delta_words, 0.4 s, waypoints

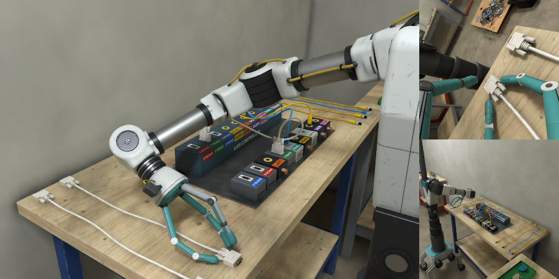R 30 504 596, 69 53 -49, -44 85 30, 46, tips 0 -29 200, 26 15 199, -26 15 199. Base. Camera 532, 0 41 91, 100 0 0

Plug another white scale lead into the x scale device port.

R right 3 down 11 near 2 close 1t500500499i500500500m500500500 B500500500
